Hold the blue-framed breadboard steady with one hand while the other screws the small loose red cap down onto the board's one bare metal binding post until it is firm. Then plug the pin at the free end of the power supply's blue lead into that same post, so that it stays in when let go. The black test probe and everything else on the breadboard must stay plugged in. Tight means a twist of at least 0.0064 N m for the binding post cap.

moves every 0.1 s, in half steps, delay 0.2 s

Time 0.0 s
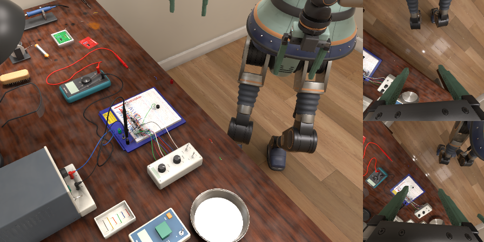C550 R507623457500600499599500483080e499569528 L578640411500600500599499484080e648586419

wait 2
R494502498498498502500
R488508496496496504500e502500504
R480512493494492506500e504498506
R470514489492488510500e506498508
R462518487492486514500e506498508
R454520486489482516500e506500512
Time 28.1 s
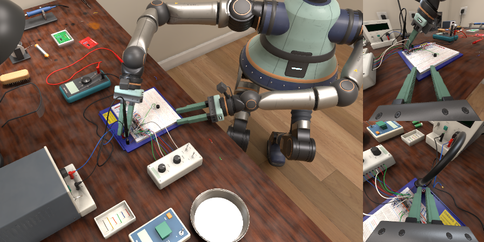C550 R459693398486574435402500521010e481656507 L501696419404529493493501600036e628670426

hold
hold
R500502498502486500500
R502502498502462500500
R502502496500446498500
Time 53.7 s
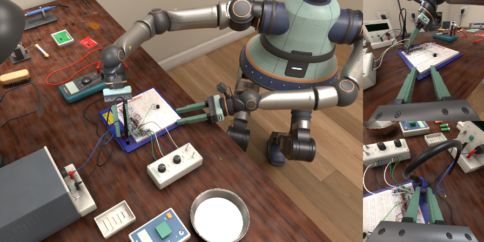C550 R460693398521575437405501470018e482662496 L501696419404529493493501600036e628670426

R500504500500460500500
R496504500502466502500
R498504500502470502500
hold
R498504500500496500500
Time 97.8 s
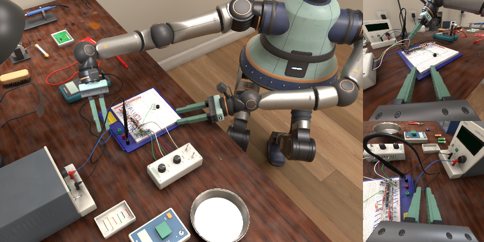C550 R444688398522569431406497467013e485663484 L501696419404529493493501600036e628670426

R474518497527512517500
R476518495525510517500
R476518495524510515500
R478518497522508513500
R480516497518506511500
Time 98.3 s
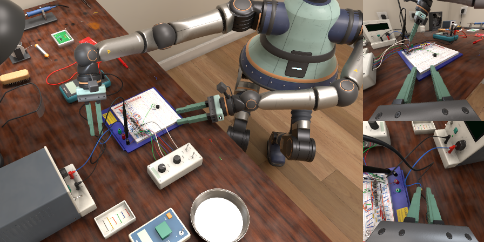C550 R438693397504586449404490476013e488657474 L501696419404529493493501600036e628670426

R482514495514506508500
R486512496512506506500
R490510498508504506500
hold
R496506500502500500500
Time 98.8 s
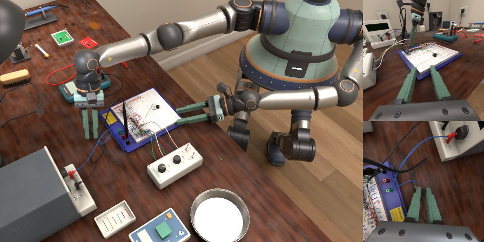C550 R435695397495591460403485479013e492651466 L501696419404529493493501600036e628670426

R498504498
hold
hold
hold
R500506498
R500512498
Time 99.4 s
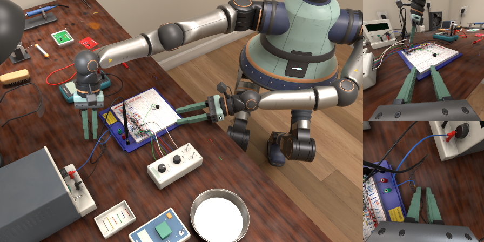C550 R435696397495592460403485479013e493650464 L501696419404529493493501600036e628670426

R500514498
R498510498
R498508498
R498508498
R498508500
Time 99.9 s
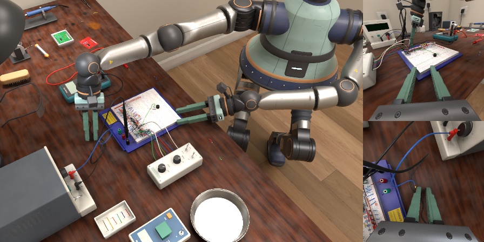C550 R435697397495592460403485479013e493652465 L501696419404529493493501600036e628670426

R500508500
R498508498
R498508498
R498504498
hold
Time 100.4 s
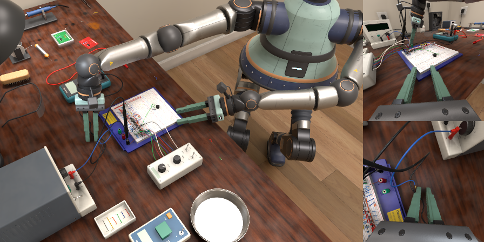C550 R435698397495592460403485479013e492653465 L501696419404529493493501600036e628670426

hold
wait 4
R502506502502500498500
R506508504504500496500
R510508504504498494500
R512510504506496494500
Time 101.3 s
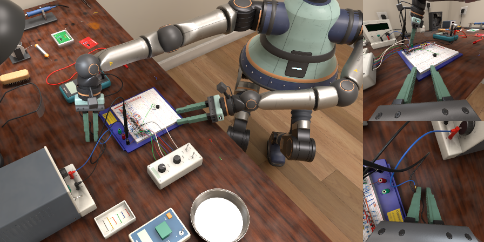C550 R435698397495592461403486479013e493652465 L501696419404529493493501600036e628670426

R514508502506494496500
R516508499506494498500
R514508494506492500500
R516508491508486504500
R517508485508484506500
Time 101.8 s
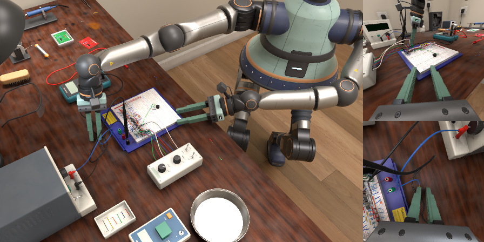C550 R438699398498594465404489474012e494651463 L501696419404529493493501600036e628670426

R513508484506484508500
R511508482504486506500
R506508486502492504500
R507506484500494502500
R502506488
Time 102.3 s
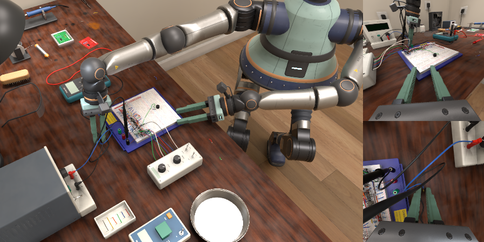C550 R441699396497595470409485462013e495651461 L501696419404529493493501600036e628670426

hold
R500506492
R500506494500500500500
hold
R500506492500500500496
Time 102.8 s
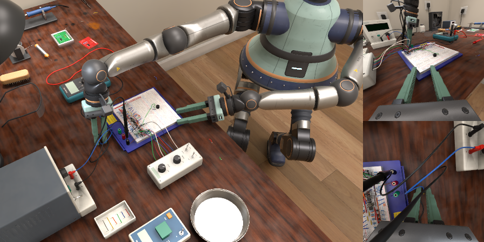C550 R442699395496595470410484460013e496650460 L501696419404529493493501600036e628670426

R500506492500492502500
R500506492502484506500
R498504496506478510500
R498506496508472514500
R498506496508470514500
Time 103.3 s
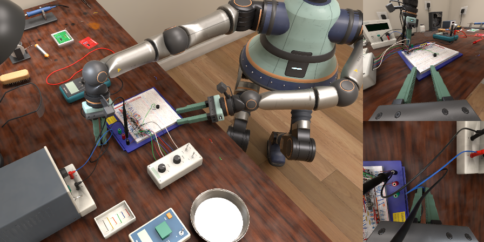C550 R443699394495596472414482452008e497649458 L501696419404529493493501600036e628670426

R498506498508472512500
R496506498508474510500
R496506498506476508500
R496506498504482504500
R498506498502490502500
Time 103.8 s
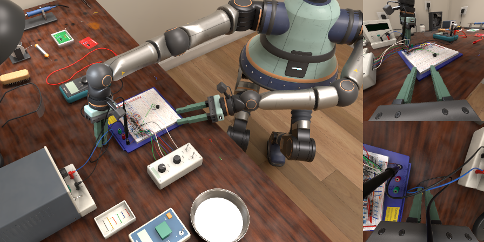C550 R443699393491597476432476430008e499649457 L501696419404529493493501600036e628670426

R500506498502494502500
hold
hold
hold
hold
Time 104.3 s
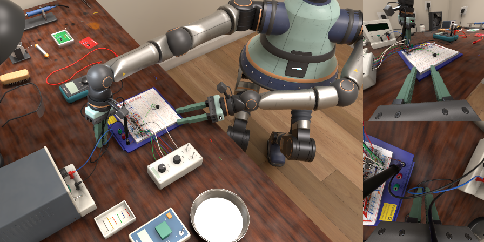C550 R443699393490597477439476425008e499649456 L501696419404529493493501600036e628670426

hold
R498506500500504498503
R500504500500508496503
R504506502500516492497e496508506
R504504504498526490500
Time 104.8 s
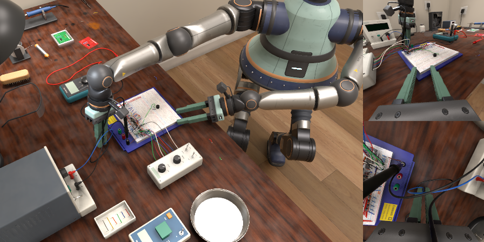C550 R443699393490597477437476426010e500648456 L501696419404529493493501600036e628670426

R502504504496532488500
R504504506496534486500
R504504504496534486500
R502504504496530486500
R502504504496524488500
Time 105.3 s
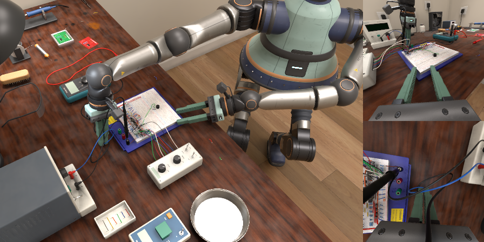C550 R444699395494597477418482446004e498650458 L501696419404529493493501600036e628670426

R502504504496520490500
R500506502498512494500
R500506500500506496500
hold
hold
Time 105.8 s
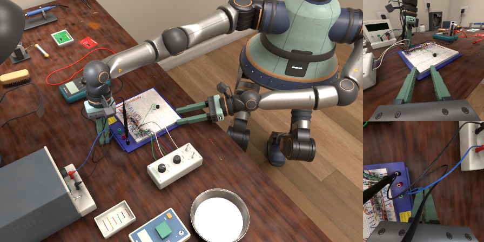C550 R445699396499597475408489462004e497651459 L501696419404529493493501600036e628670426

hold
hold
hold
hold
hold
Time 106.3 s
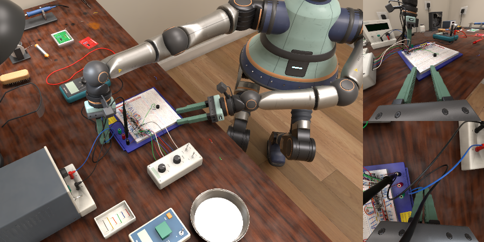C550 R445699396499597475408489462004e497650459 L501696419404529493493501600036e628670426

hold
hold
hold
hold
hold
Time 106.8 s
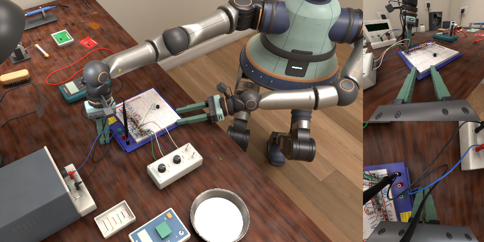C550 R445699396499597475408489462004e497650459 L501696419404529493493501600036e628670426

hold
hold
hold
hold
hold
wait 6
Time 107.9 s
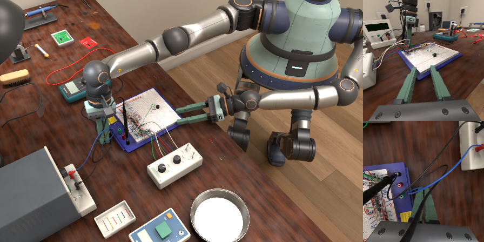C550 R445699396499597475408489462004e497650459 L501696419404529493493501600036e628670426

hold
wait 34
R498502500498500498500
R496494502496500496500
R494486504492500496500
R494482504488500494500
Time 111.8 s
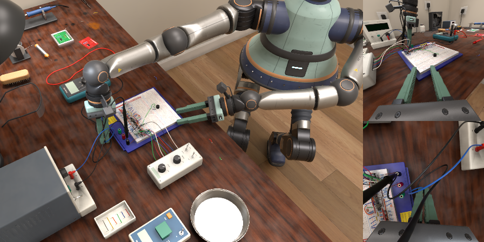C550 R445699396500597474408490462004e496650460 L501696419404529493493501600036e628670426

R494484508484498489500
R498484506480498487500
R498484506478498485500
R500486506475496483495
R504486504471496481500
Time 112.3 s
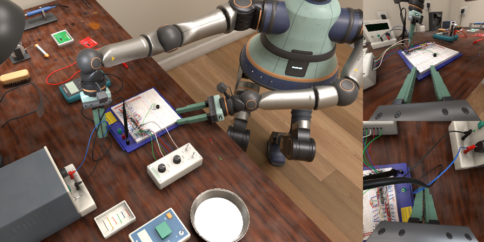C550 R444693398509591459408492463004e491654468 L501696419404529493493501600036e628670426

R504486504469496479500
R506486502471496481500
R506490502473496481500
R506492502473496483500
R506494500476498485500
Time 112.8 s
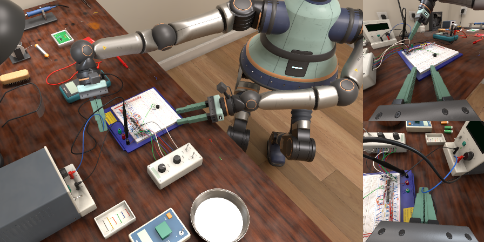C550 R445688399526573437408498460001e487660478 L501696419404529493493501600036e628670426

R504496500482498489500
R504498500486498492500
R502500500492500494500
R500502500496500496500
hold
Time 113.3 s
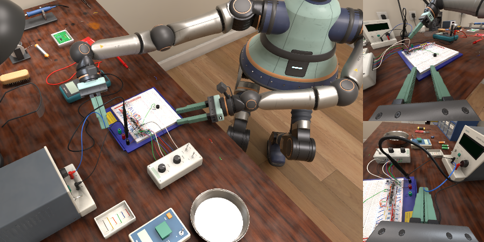C550 R447686400533559426409500459001e486664482 L501696419404529493493501600036e628670426

R498504498
hold
hold
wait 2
Re496492508
Re492484514
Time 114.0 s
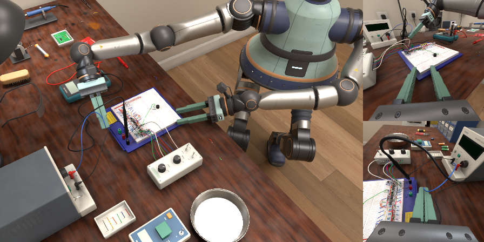C550 R447686400533558426409500459001e486664482 L501696419404529493493501600036e628670426

hold
R498504500e494488510
Re494484512
hold
Re496488506
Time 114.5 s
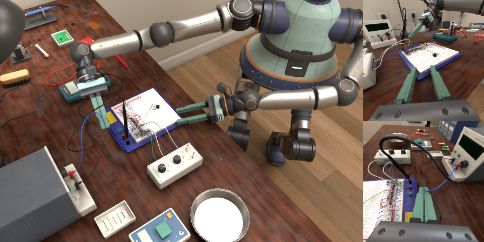C550 R447686399533558426409501459001e484660485 L501696419404529493493501600036e628670426

hold
Re496484508
hold
R498504500e496486504
Re496486502
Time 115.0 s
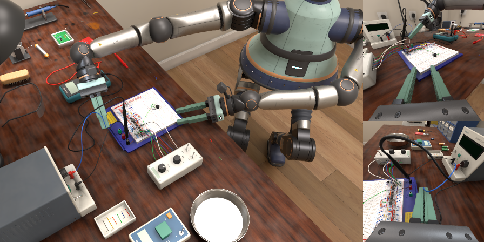C550 R447686400533558426409500459001e483657487 L501696419404529493493501600036e628670426

hold
hold
hold
R504502496496498498500
R508502494490498494500
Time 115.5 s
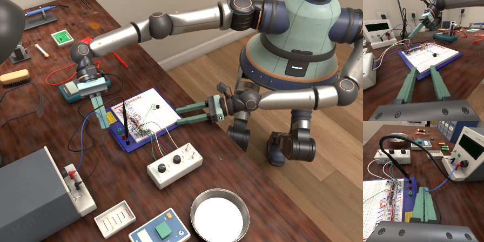C550 R447686400533558426409500459001e483655487 L501696419404529493493501600036e628670426

R510502492484496491500
R512502488478496489500
R516504487474494487500
R516504489474494487500
R514504488476496487500
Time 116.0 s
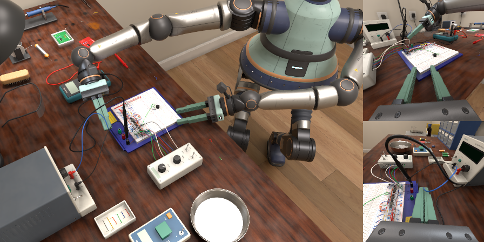C550 R450686398539545420410501456001e483659488 L501696419404529493493501600036e628670426

R512506490478496489500
R510506492482496491500
R508506494484496491500
R506506496488498494500
R504506496492498496500
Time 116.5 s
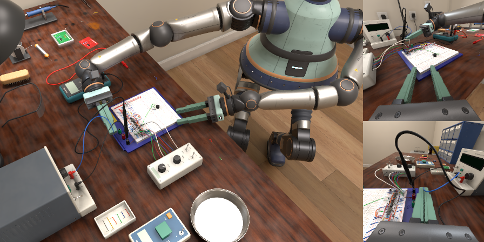C550 R453686395546524414412500453001e485665486 L501696419404529493493501600036e628670426

hold
hold
hold
hold
R506504502500496498500
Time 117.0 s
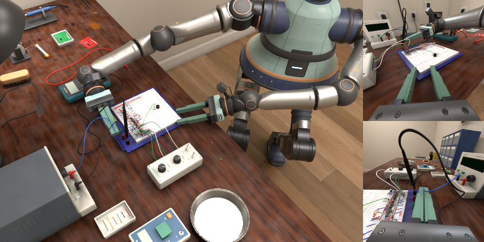C550 R454687395548518414413500452001e485666485 L501696419404529493493501600036e628670426

R516504507498492498500
R520506507498490498500
R518506509498490498500
R516506505498492498500
R512506504
R506504500500498500500
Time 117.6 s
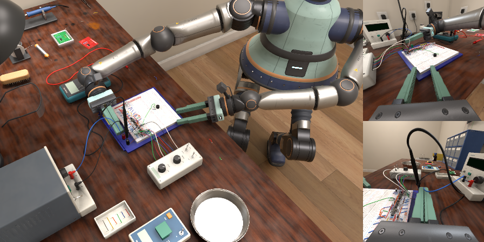C550 R459687397554516417416500445001e485667485 L501696419404529493493501600036e628670426

R500502500500498500500
hold
hold
hold
R498506500
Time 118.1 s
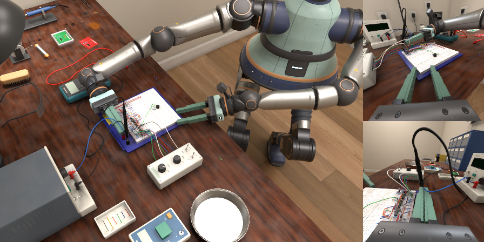C550 R460688397556516418417500444001e485667485 L501696419404529493493501600036e628670426

R498508500
R498508500
R498508502
R498510502
hold
hold
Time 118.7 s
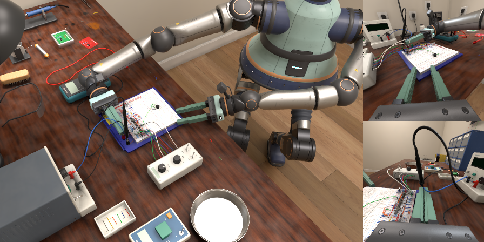C550 R460688397556515418417500444001e486668485 L501696419404529493493501600036e628670426

R498510500
hold
hold
hold
R498514502
R498518502
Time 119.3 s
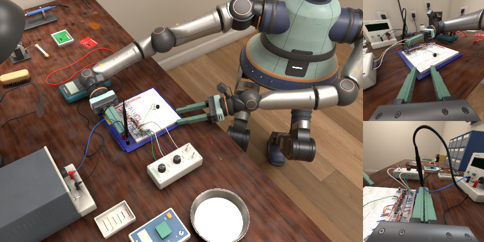C550 R460688397556515418417500444001e486668484 L501696419404529493493501600036e628670426

R498520502504500502500
R496522502506500502500 L500530496
R496524502
R496524502508500502500 L502530496
R496526502
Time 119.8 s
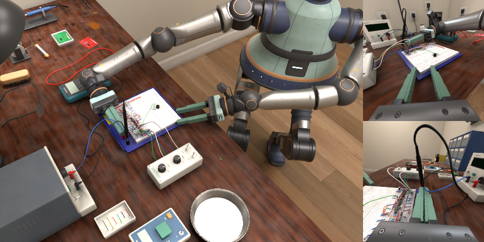C550 R460689398555516418417499444001e486668484 L501696419404529493493501600036e628670427

R496524502508500502500
R498524502508500502500
hold
R496524502508498502500
hold
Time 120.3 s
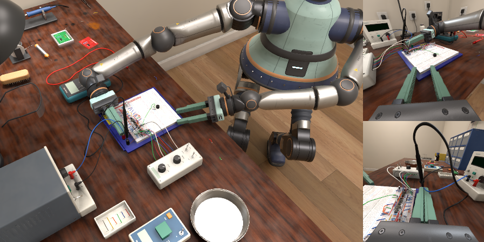C550 R460689398555517418417500444001e485668485 L501696419404529493493501600036e628670427

R496524502508500504500
hold
hold
hold
hold
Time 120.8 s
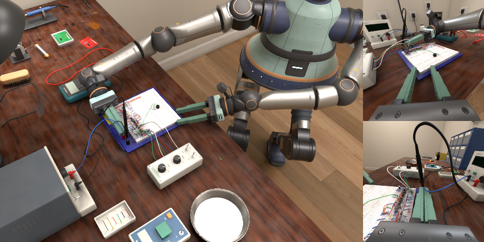C550 R460689398555518419417499444001e486668484 L501696419404529493493501600036e628670427

R496522502508500502500
R496522504510500504500
R496522504510500504500
hold
R496522506510500502500
hold
R494522508508500504500
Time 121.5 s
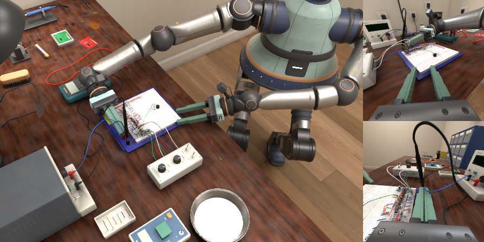C550 R460689398555521419417499444001e485667486 L501696419404529493493501600036e628670427

hold
hold
hold
R494520508
hold
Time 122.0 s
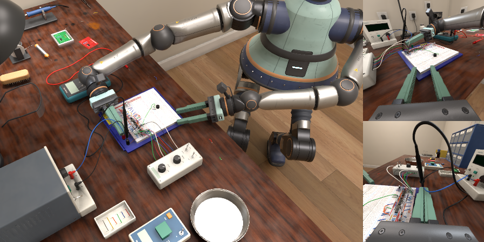C550 R460689398555522419417499444001e485667486 L501696419404529493493501600036e628670427

hold
R494520506
R496518504
R496518502
hold
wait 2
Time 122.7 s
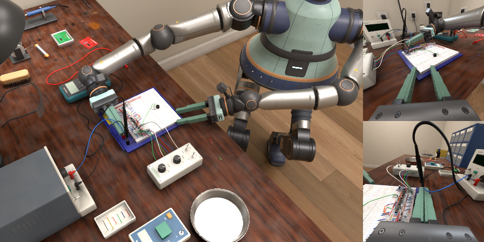C550 R460689398555523419417499444001e485666486 L501696419404529493493501600036e628670427

hold
R496516502
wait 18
R496514502
R496512502
hold
hold
hold
R496508500
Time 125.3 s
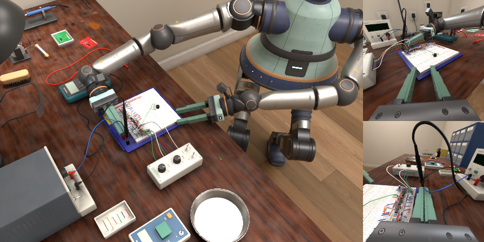C550 R460689398555523420417500444001e485666486 L501696419404529493493501600036e628670427

R496506500
hold
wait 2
R498506500502500500510
R498506500502500500506
hold
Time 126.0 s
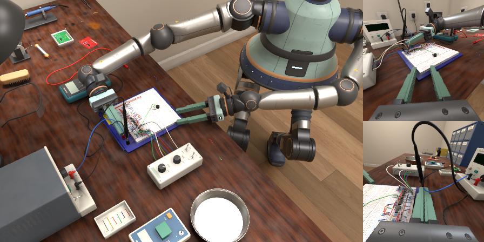C550 R460689398555524420417500444001e485666486 L501696419404529493493501600036e628670427

hold
R498502500500500500497
hold
R498502500500500500504
hold
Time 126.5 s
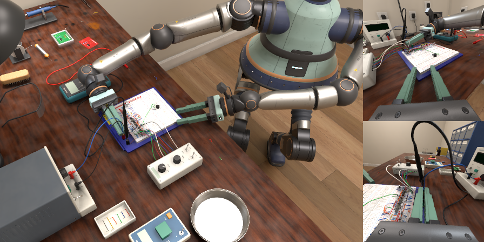C550 R460690398554525420417500444003e485666487 L501696419404528493493501600036e628670427

hold
R498504498500500498497
hold
R500504498500500500500
hold
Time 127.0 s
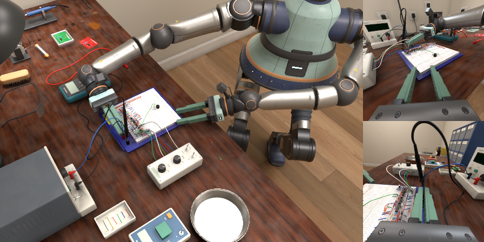C550 R459690398554525420417500444003e485666486 L501696419404529493493501600036e628670427

hold
hold
R494496500506500502500
R488490500510500506500
R480490501516502511500
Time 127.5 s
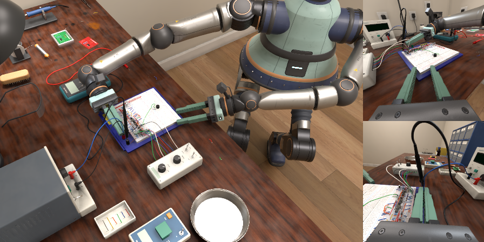C550 R460690398554525420417500444003e484665487 L501696419404528493493501600036e628670427

R476496501522506513500
R470502501526512513500
R466506499526518513500
R466506497526522513500
R466506499526524513500
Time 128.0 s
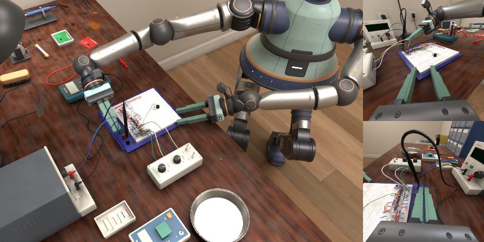C550 R454687398546545423414501450003e483659487 L501696419404528493493501600036e628670427

R466506499526524513500
R466508499526522513500
R466512499528520513500
R468514499530518515500
R468516499532516515500
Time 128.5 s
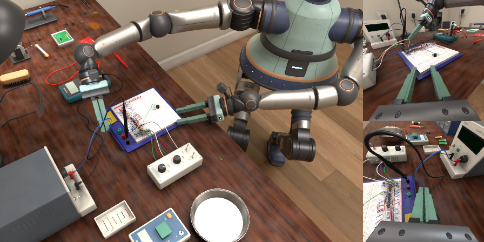C550 R445688398523568430405500469003e483654488 L501696419404528493493501600036e628670427

R468518499532516515500
R470520499529514517500
R474520499529510517500
R482518499529504517500
R490516498527500517500
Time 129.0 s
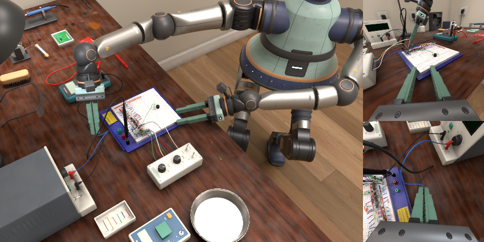C550 R437693398503587450402493482003e487649475 L501696419404529493493501600036e628670427

R496514498522498515500
R498512498520496513500
R498512498516496511500
R502510496514496508500
R500510498510496506500
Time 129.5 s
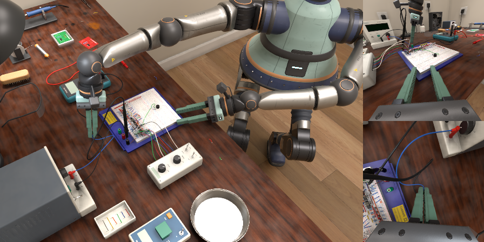C550 R436696398490595470404483478003e494646463 L501696419404528493493501600036e628670427

R500508498506496504500
R498506500504498502500
hold
R500504498
hold
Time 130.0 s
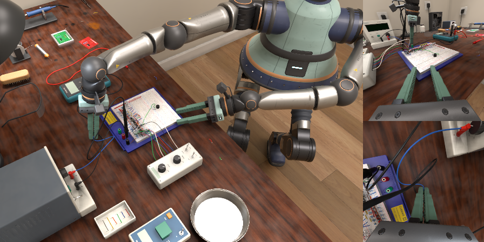C550 R436697398486596476405480474003e496646460 L501696419404528493493501600036e628670427

hold
hold
R498508500
R498512500502500502500
R498512500
